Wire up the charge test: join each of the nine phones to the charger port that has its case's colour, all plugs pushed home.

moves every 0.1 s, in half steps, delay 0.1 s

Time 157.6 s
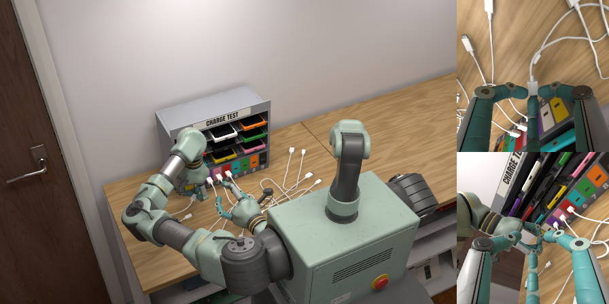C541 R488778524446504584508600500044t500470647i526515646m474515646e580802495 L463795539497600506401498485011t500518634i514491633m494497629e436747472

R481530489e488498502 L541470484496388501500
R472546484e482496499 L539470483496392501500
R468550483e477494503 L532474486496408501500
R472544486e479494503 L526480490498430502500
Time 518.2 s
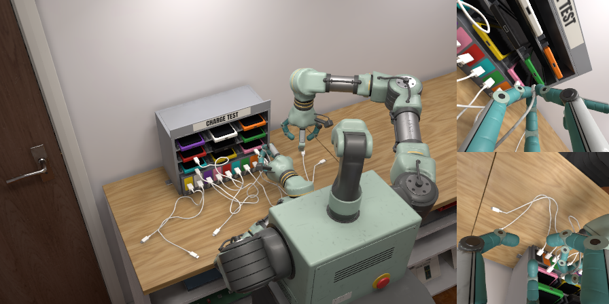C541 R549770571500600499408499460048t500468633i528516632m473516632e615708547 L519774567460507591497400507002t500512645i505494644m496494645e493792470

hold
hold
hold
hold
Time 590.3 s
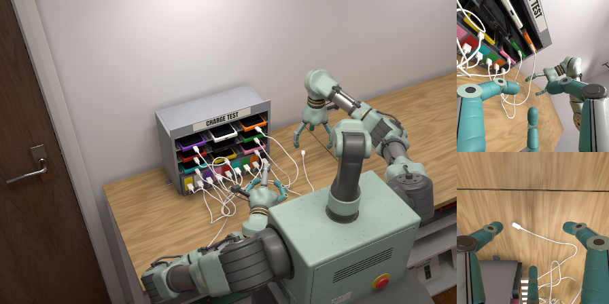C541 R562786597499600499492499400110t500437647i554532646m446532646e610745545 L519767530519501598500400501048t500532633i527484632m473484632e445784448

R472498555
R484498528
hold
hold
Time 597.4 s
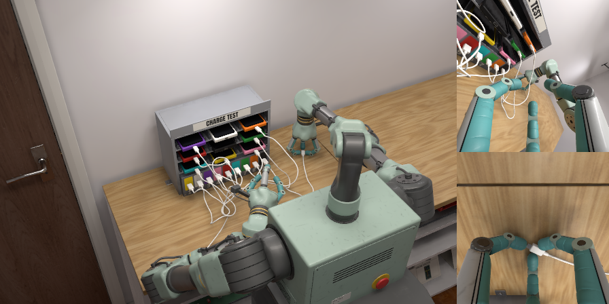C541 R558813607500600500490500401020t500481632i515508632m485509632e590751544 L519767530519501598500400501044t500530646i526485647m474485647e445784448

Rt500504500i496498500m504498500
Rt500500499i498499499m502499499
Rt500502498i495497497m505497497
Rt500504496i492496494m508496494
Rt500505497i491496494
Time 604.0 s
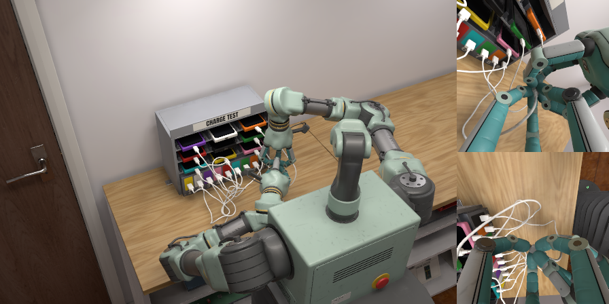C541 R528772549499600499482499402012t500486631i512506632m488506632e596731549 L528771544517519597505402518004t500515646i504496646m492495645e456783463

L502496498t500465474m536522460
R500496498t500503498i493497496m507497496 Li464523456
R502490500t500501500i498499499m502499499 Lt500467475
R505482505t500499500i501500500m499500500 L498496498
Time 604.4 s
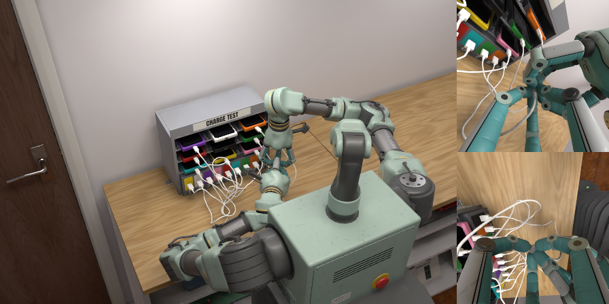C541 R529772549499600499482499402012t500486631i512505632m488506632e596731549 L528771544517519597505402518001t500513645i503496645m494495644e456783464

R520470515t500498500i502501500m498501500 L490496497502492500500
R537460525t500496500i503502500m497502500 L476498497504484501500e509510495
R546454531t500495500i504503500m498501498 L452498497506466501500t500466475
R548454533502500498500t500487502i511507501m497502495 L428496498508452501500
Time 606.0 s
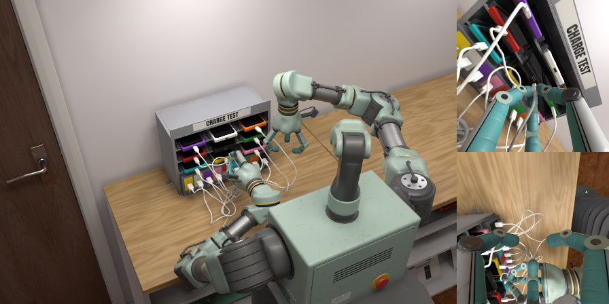C541 R535762555500600500482500402048t500468632i528516632m472516632e602724549 L493774557459507591497400506001t500513645i504497645m495496643e465790462

hold
hold
L498498498
hold
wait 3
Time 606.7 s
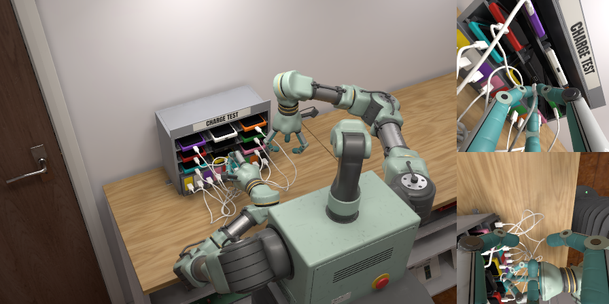C541 R535762555500600500482500402048t500468632i528516632m472516632e602723549 L493774558459507591497400506001t500513645i504497645m495496643e465790462

hold
R499496496
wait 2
L497494510498494498500
L493494519497488495500
L490494527497488493500
L490494525499492496500
L491496519
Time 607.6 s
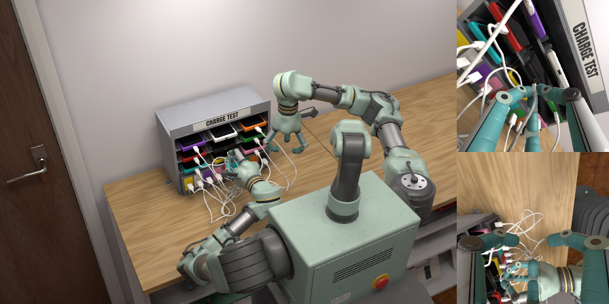C541 R535762555500600500482500402048t500468632i528516632m472516632e602723549 L492774561455509589495400507001t500513645i504497645m495496643e468789464

L492496515
L490498515
L487496518
L487496520
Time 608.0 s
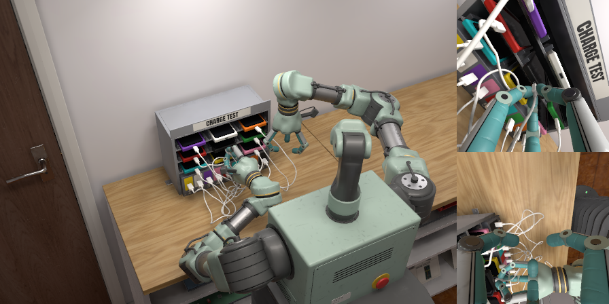C541 R535762555500600500482500402048t500468632i528516632m472516632e602723549 L491774564454509588494400507001t500513645i504497645m495496643e469788466

L485496522e488478516
L482498528
L479498531
L480498527
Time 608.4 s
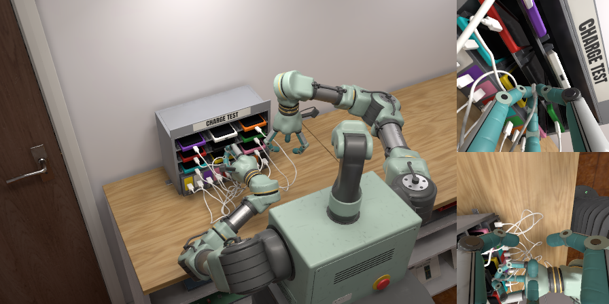C541 R536762554500600500482500402048t500468632i528516632m472516632e602723549 L490774567454509588494400507001t500512644i503496645m494495643e467786468

L482498524
L485498518502500500500t500468476
L488500510504498503500
L491500505506498503500
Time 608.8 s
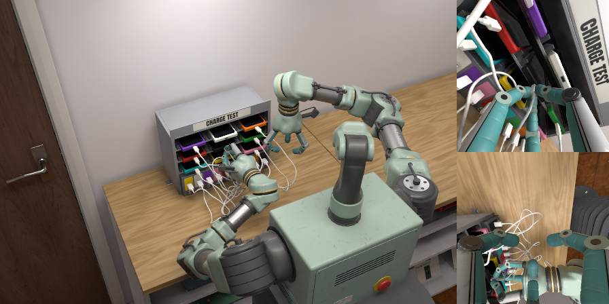C541 R536762554500600500482500402048t500468632i528516632m472516632e602724549 L490774567454509589494400507001t500512644i503495645m495495643e467786468

L494500501506498503500
L496498501504500503500
hold
hold
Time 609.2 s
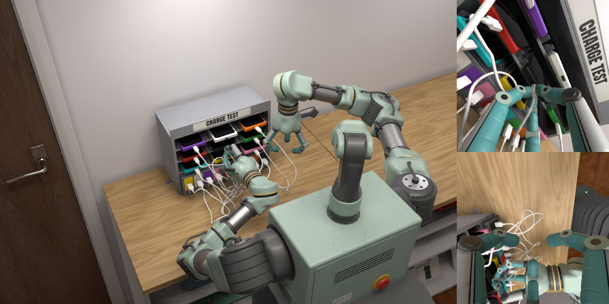C541 R535762555500600500482500402048t500468632i528516632m472516632e602724550 L490774566454505589496400504001t500512644i503496645m494495643e467786467

hold
Le488484512
Le470462526
Le456438540
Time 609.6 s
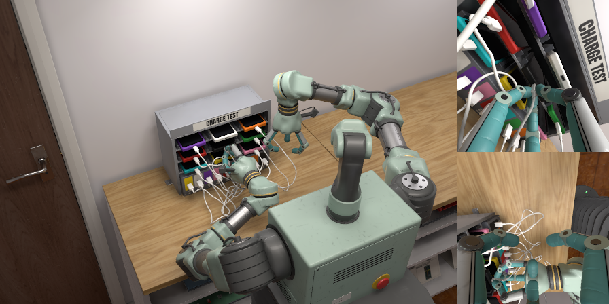C541 R535762555500600500482500402048t500468632i528516632m472516632e602723550 L490774566454505589496400504001t500512644i503496645m494495643e467786467

Le450422549
Le454412552
Le460408553
Le468404554
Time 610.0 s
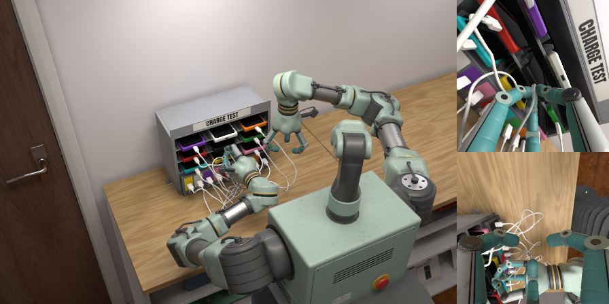C541 R535762555500600500482500402048t500468632i528516632m472516632e602723550 L490774566454505589496400504001t500512644i503496645m495495643e460777473

Le476402553
Le484400552
Le492396553
Le503396553
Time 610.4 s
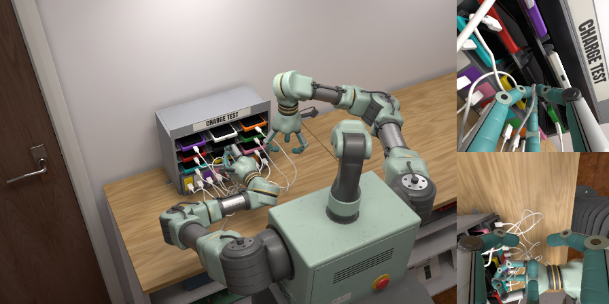C541 R535762555500600500482500402048t500468632i528516632m472516632e602723549 L490774566454505589496400504001t500512644i503496645m494495643e455763481

Le511394552
Le521392551
L495498503e527394548
Le540392548
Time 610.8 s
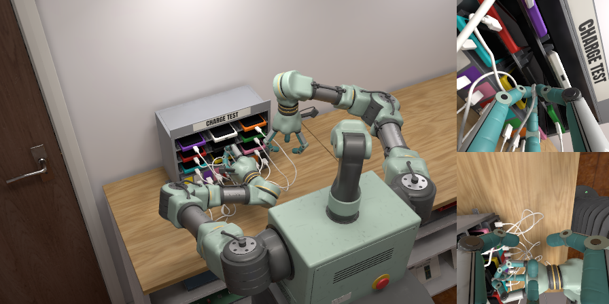C541 R535762555500600500482500402048t500468632i528516632m472516632e602723549 L490774566455505589496400504001t500512644i503496645m494495643e456747488

Le552388548
Le562388545
Le577390543
Re498502500 L494498501t500477486i472518474m526516477e578404535
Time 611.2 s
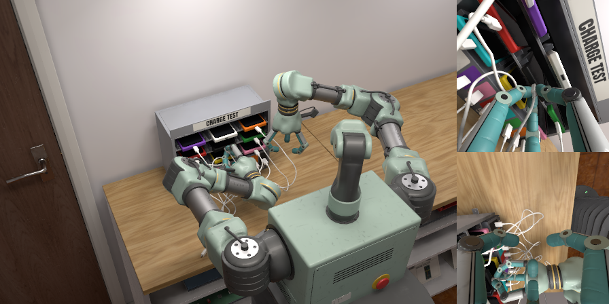C541 R535762555500600500482500402048t500468632i528516632m472516632e602723549 L490774566455505589496400503001t500513644i503496645m495496643e462731496

Lt500494497i492505495m507504496
L494496499t500501500i501500500m499500500
L497496495t500502500i502499500m498499500
L500496488t500503500i503499500m498499500
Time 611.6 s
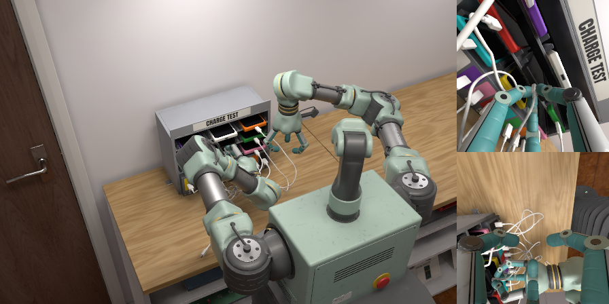C541 R536762555500600500482500402048t500468632i528516632m472516632e602723549 L490774566454505589496400504004t500514645i504495646m493495644e471719500

L508494475t500505500i506498500m495497500
L514490460t500517501i521490500m486492501
L522482447t500524502i531485499m478488502
L525472441t500528501i530484500m473486502
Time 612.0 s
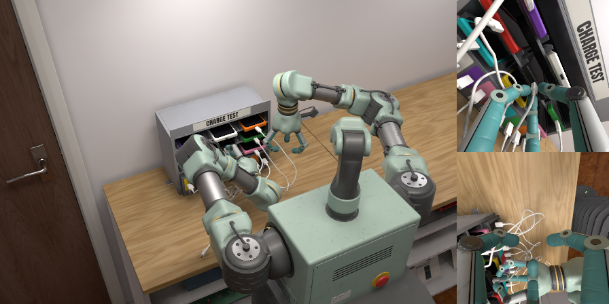C541 R535762555500600500482500402048t500468632i528516632m472516632e602723549 L490774564454505589496400504018t500521645i511492646m487492644e471720500

L527458439t500528500i526486500m473485501
L527450435498500500500t500528500i523487501m473485500
L531446428492502497500t500518500m481489500e465508487
R499498496500498500500 L534450418485504492500t500507500
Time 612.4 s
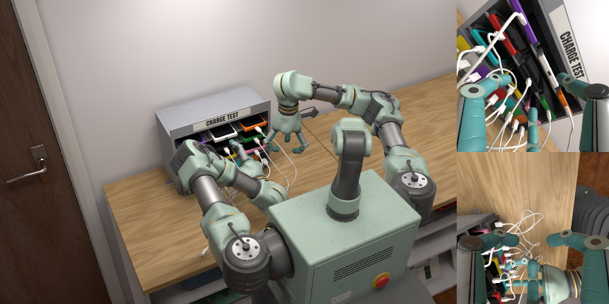C541 R536762555500600500482500402048t500468632i528516632m472516632e602723549 L495769555454506589496400504090t500556647i545474646m457475647e466723498

R495498493505492505500 L533460408478506485500e520422505
R492496487511482510500 L526472407476502472500e539378510
R485498480522466517500 L509486412480494459500e540364506
R480496473529452524500 L491502424482482443500e501406490
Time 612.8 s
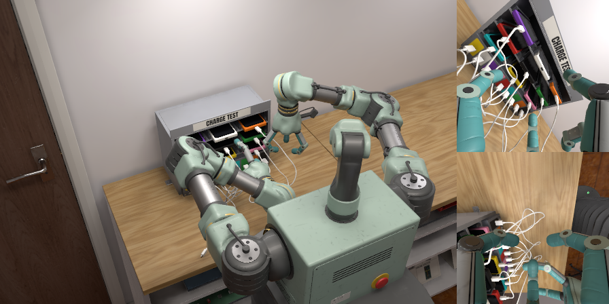C541 R535762554498600502485502401048t500468632i528516632m472516632e602725549 L499763543458518589488402515110t500563647i554468647m446469647e466715498

R474500470536442529500 L477516438484474431500e449462475
R468500467540436534500 L467522451485470421500e407506458
R466500467544434535500 L462524456486466417500e380534446
R467500465546434535500 L458524458485464419500
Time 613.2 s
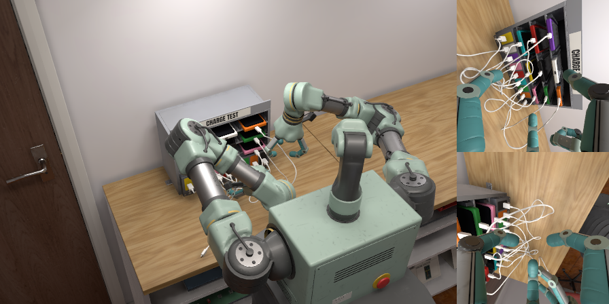C541 R530762550478596518516522404048t500468632i528516632m472516632e604740547 L497766532459544580449416520110t500563647i554468647m446469647e459705493

R468498467550436531500e495624461 L458524454487460421500
R466500469555440526500e486622456 L457524449486454427500
R461500476561444523500 L457524445484448431500
R456500482566446522500 L456524443481444433500
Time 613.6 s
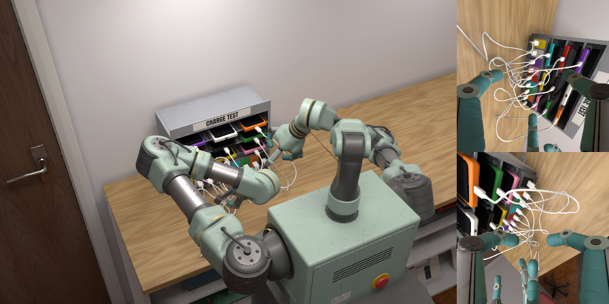C541 R524762546454583531541550424048t500468632i528516632m472516632e603759541 L490771524466566567416447510110t500563647i554468647m446469647e442710483

R451502487570448520500 L454526443479442434500
R453504489570452520500e459648393 L452526439479440436500
R455504490574456519500e481626394 L453526437476436440500
R457502488576460517500e504604402 L453526433475434446500
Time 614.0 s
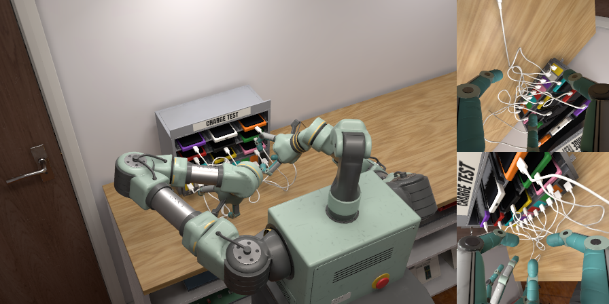C541 R516763544437566540550574456048t500468632i528516632m472516632e597777530 L484775516473581551404476488110t500563647i554468647m446469647e432712474

R458500480583466514500 L458526429473430452500
R461500474585472512500 L460526428472428458500
R464500469589478511500e557546438 L462526428469426461500
R469500465587482511500e583514473 L461526432467426465500
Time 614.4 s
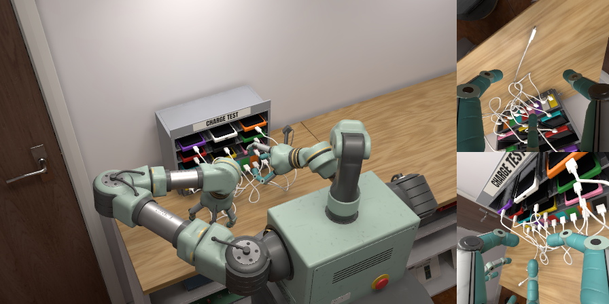C541 R509763542423542549548588500048t500468632i528516632m472516632e598792515 L477780505483594531411498454110t500563647i554468647m446469647e423714461

R473500462585482510500e594486505 L462526438466428467500
R484500457577482511500e590472521 L465524447468434469500
R503500450563484509500e580472520 L472518458475448476500
R518500448546488507500e565478511 L480512471482464483500
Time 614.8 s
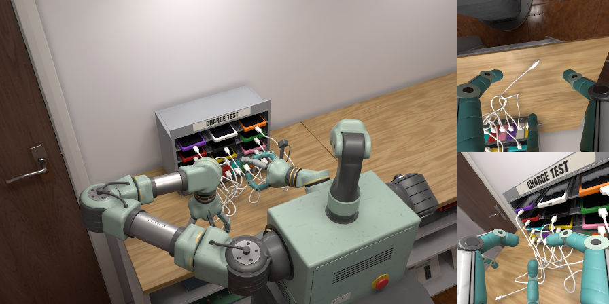C541 R504763537417514554542580543048t500468632i528516632m472516632e610793513 L471785494493599508436502423110t500563647i554468647m446469647e417715451

R518498458e542484506 L490506482491480491500
Re522490503
hold
hold
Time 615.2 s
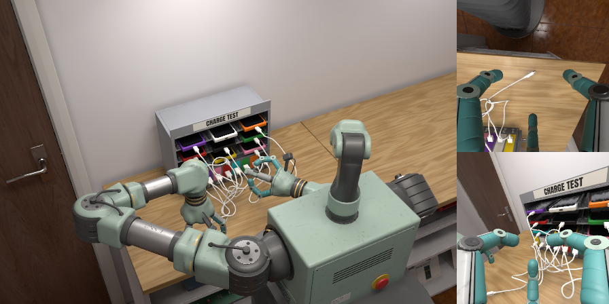C541 R506763530414502551537571560048t500468632i528516632m472516632e619790514 L468787490500600500449501414110t500563647i554468647m446469647e415716446

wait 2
L502496498
hold
R504496501
L504496499
hold
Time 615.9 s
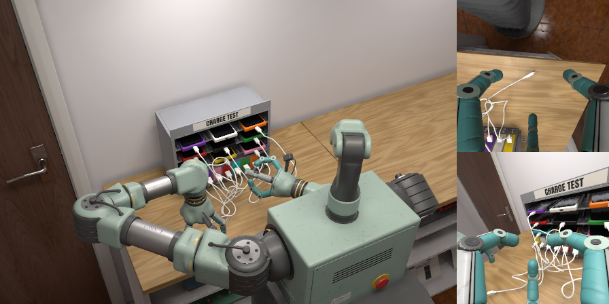C541 R506763530414501551537571560048t500468632i528516632m472516632e619790514 L468787490500600500449501414110t500563647i554468647m446469647e415716446

R504498501
hold
hold
hold
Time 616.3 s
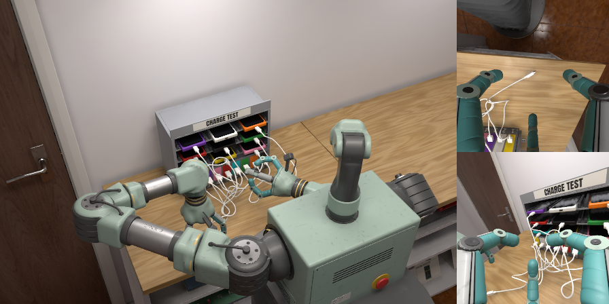C541 R506763531414501551537571560048t500468632i528516632m472516632e619790514 L468786490500600500449501414110t500563647i554468647m446469647e415716446

hold
Lt500502500i502499500m498499500
Lt500507501i506497501m494496501
Lt500513501i512493500m488493500
Lt500512501i514492500m486492500
Lt500512499i511494499m489494499
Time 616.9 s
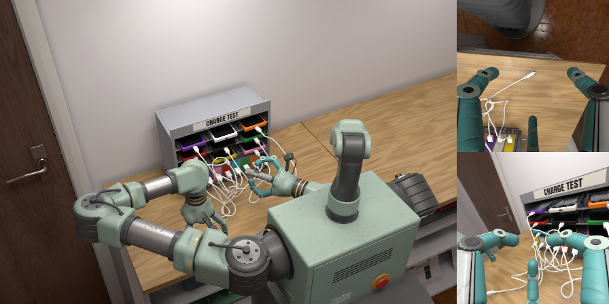C541 R506763531414501551537571560048t500468632i528516632m472516632e619790514 L468786490500600500449501414129t500573648i563464647m437464647e415716446

hold
hold
hold
hold
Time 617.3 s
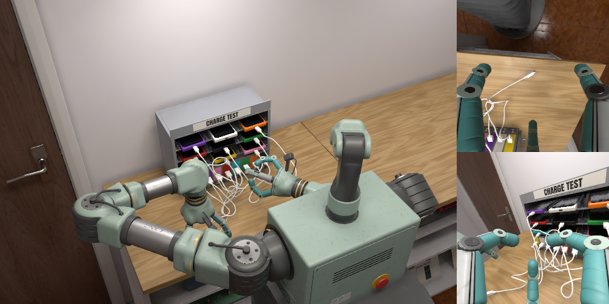C541 R506763531414501551537571560048t500468632i528516632m472516632e619790514 L468786490500600500449501414142t500582646i571459647m429459646e415716446

Rt500497504i503502504m497502504
Rt500485512i514508512m486508512
Rt500470515i529517515m470517515
Rt500461511i533519511m466519511
Rt500465503i529517503m471517503
